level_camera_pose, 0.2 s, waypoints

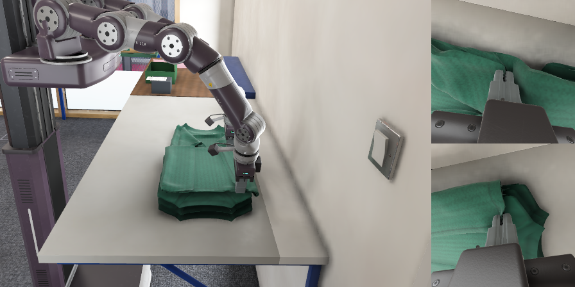R 98 556 921, -2 96 28, 4 28 -96, 2. L 83 598 1260, 0 99 12, 5 12 -99, 3. Base. Camera 632, 2 41 91, 100 -5 0
R525639480498596528504528404002 L521649565500599512505512401003 B500500500

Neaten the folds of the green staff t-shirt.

R524639480498596528504528404003 L521650565500599512505512401002
